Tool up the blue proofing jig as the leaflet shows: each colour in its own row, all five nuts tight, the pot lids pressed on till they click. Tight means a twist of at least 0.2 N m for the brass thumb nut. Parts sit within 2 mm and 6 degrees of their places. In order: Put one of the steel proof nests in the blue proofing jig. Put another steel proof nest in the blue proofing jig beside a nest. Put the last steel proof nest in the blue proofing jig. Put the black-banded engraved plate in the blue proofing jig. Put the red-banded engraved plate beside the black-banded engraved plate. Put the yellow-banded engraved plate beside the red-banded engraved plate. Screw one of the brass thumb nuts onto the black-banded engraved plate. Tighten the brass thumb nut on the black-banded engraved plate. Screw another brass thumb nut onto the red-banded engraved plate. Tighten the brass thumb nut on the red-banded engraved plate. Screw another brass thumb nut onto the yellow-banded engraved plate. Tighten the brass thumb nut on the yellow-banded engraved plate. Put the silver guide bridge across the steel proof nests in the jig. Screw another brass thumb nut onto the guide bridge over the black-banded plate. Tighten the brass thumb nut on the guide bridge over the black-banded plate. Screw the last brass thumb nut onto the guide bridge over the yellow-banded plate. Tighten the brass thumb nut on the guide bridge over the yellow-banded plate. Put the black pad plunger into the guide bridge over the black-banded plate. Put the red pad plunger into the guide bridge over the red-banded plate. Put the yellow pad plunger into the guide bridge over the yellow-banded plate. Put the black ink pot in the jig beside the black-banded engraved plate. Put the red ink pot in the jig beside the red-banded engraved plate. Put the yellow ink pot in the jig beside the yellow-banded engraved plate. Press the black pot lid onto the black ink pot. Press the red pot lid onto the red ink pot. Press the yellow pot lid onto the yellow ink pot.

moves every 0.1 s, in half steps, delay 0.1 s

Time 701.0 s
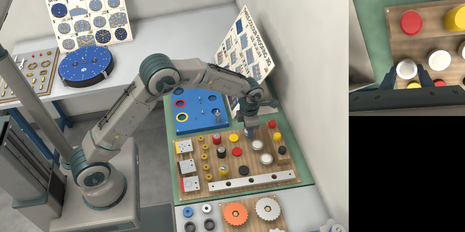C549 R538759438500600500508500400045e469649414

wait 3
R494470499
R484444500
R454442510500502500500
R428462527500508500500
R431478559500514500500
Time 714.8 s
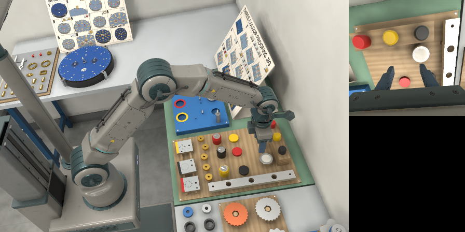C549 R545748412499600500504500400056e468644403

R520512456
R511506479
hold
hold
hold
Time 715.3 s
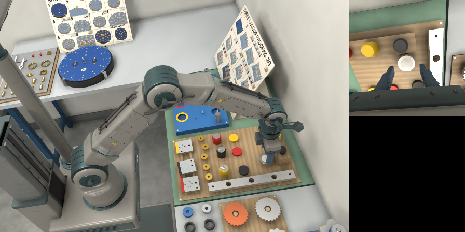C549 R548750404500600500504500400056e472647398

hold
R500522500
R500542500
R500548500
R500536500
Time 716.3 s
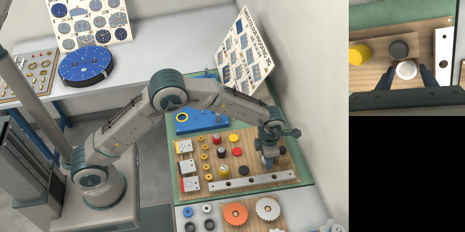C549 R548759404500600500504500400056e475651399

R500498500500500500460
R500498500500500500490
R500498500500500500490
R500498500500500500490
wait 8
R500468500
R498438502
R492422511500502500500
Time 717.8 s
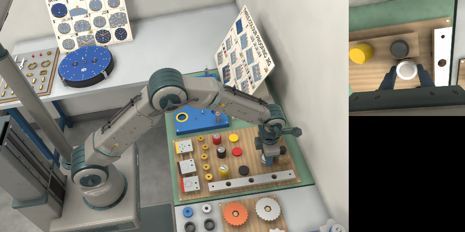C549 R548756404500600500504500400045e475650399

R482430526500504500500
R467446552500508500500
R452460574500512500500
R444470587500516502500
R444472587500516502500
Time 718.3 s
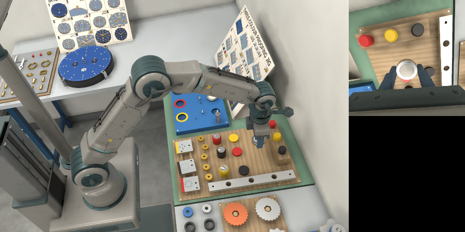C549 R541741417500600500497500400045e465641402

R444470587500516500500
R442470587500516500500
R442470587500516500500
R444470587500514500500
R444470587502514500500
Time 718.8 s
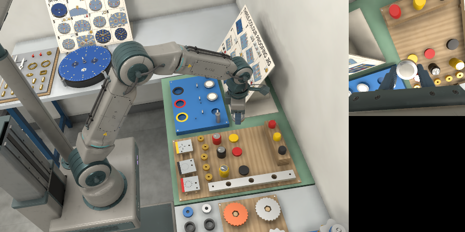C549 R526734439500600499482499402045e454635411

R444474587502516500500e461490535
R444486587500516500500
R446502586500516500500
R454536570500512500500
R467568552500510500500
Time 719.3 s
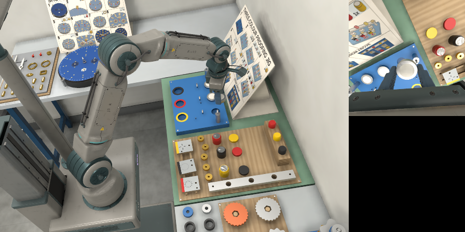C549 R512731462500600500469500405046e444633421

R480586530
R492582513
R498564502502500500500
R500544500
R500520500
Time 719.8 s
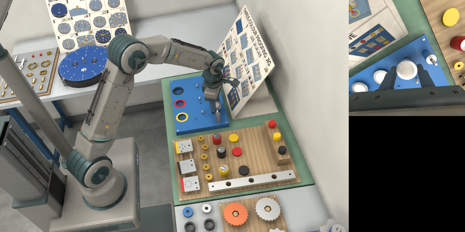C549 R509751468500600500466500406045e448639429

R500506498
hold
hold
R500504498
R498510498
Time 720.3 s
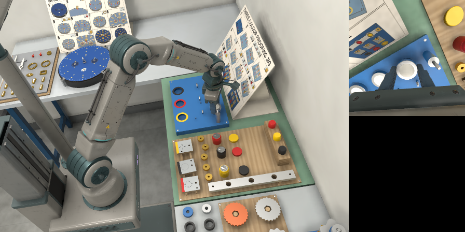C549 R509752468500600500466500406045e449641429

R498512500
R500512500
R500514500
R500516498
R500510500
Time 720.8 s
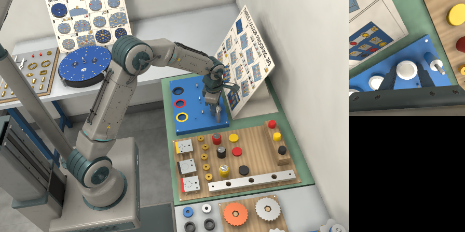C549 R509756467500600500466500406045e450642430

R500502500
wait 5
R500500500
hold
hold
R500502500500500500510
R500502500500500500507
hold
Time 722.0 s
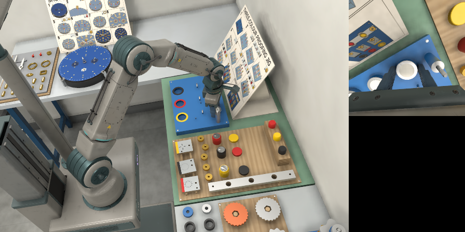C549 R509757467500600500466500406056e451643431

hold
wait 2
R500468498
R498436498
R497416494500498500500
R490420483500496500500
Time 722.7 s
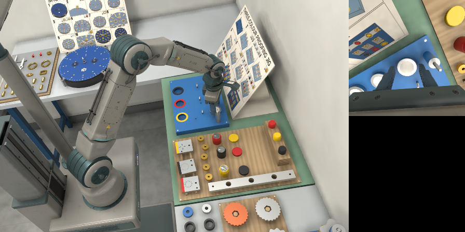C549 R509751467500600500466500406052e448640429

R478446455500488500500
R462476426500480500500
R454502409500474500500
R451514402498472500514
R451520401498470502500
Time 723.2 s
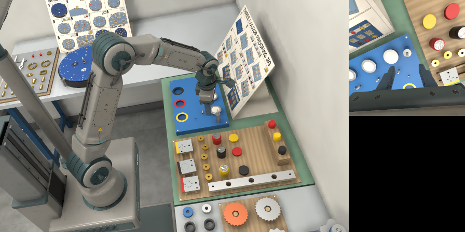C549 R501740454500600500478500402052e440629417

R451520401500472502500
R451520401500472500500
R449518400500472500500
R449520402498476500500
R451520402498480502500
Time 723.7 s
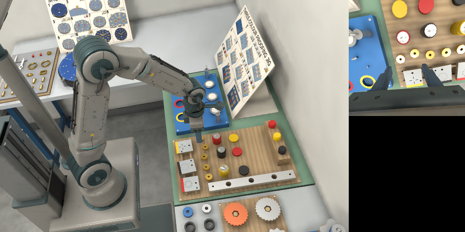C549 R488745428500600500504500400066e433622403

R454520407498486502500
R459518416500492500500
R468514435500496500500
R478510457
R489506478
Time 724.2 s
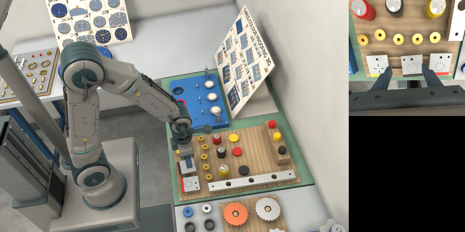C549 R477750406500600500516500401066e428619394

hold
hold
hold
hold
R500520500
R500540500
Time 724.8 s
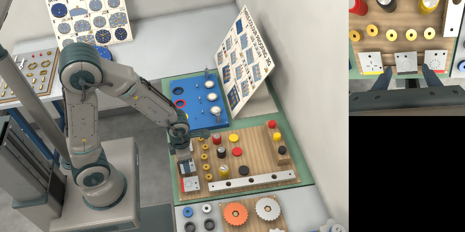C549 R475751403500600500516500401066e427618393

R500546500
R500534500
R498518500
R500506500
hold
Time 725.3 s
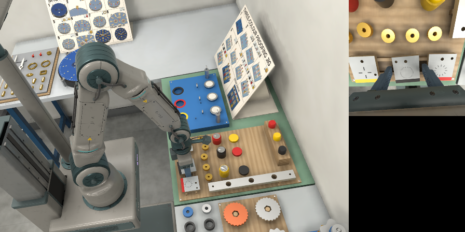C549 R475759404500600500516500401066e436622396

R500500500500500500460
R500500500500500500460
R500500500500500500460
R500500500500500500490
R500500500500500500490
R500500500500500500490
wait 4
R500474514
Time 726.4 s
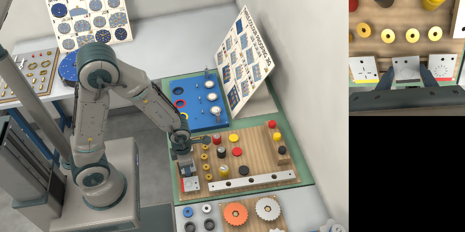C549 R475759404500600500516500401055e436622396

R504450533
R507450568
R511468596500502500500
R511480614500504500500
R510480616500504500500
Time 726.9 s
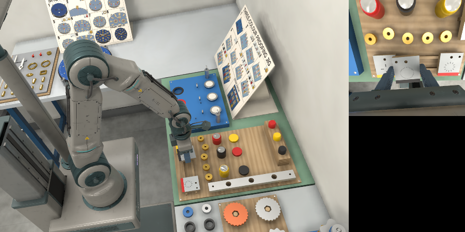C549 R477751416500600500515500401055e430620399

R510480616
R512480617502502500500
R510480616502504500500
R511480614
R511482614500504500500
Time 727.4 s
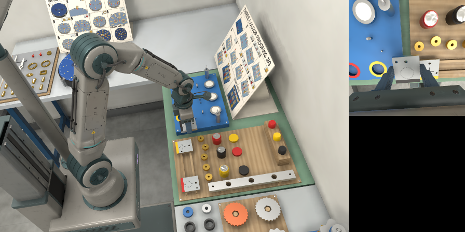C549 R480746446500600499512499401055e432623410

R512482617e508526560
R510486616502502500500
R510492616502502500500
R513502615
R513510615500502498500
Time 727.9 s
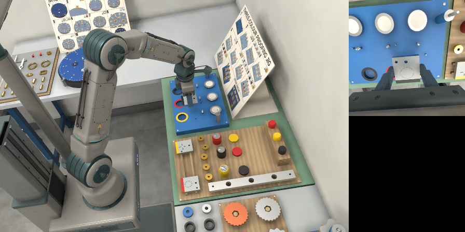C549 R483743477499600499510499400055e435631426

R510518606
R509524596
R508522574502500500500
R505518549
R501508522
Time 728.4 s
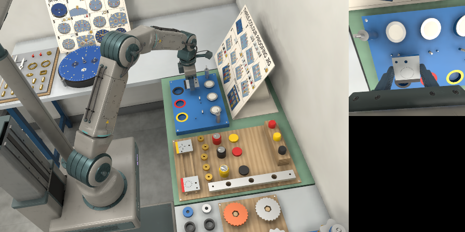C549 R486748503500600499509499400055e440645442

hold
hold
hold
hold
R500504500
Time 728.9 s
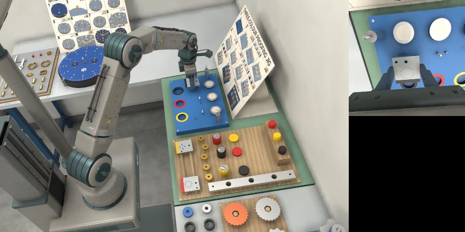C549 R486750506500600500509500400055e441647444

R502510500
R500514500
R500514498
R498514498
R500514500
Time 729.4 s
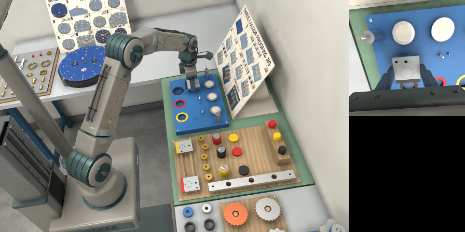C549 R486753506500600500509500400055e441648445

R500512500
R500506498
R500500498
R500498500
hold
R498500500
hold
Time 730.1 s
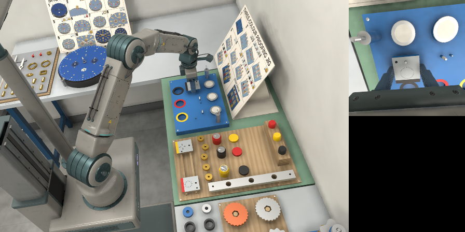C549 R486755506500600500509500400055e442649446

R500502500
hold
hold
hold
R500502498
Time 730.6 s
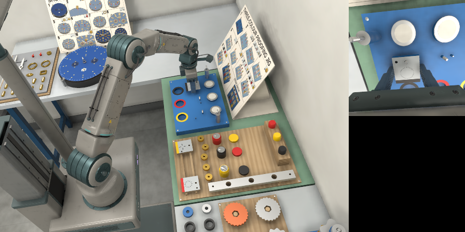C549 R486756506500600500509500400055e442650446

R500508498
R500508498
hold
hold
R500500500500500500510
R500500500500500500507
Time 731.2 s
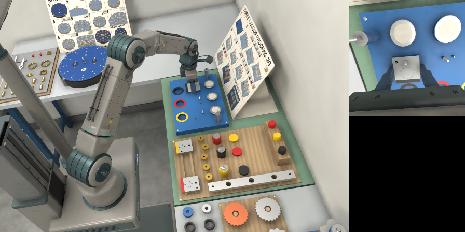C549 R486757506500600500509500400055e442650446

hold
hold
hold
hold
R499470496
R498444484
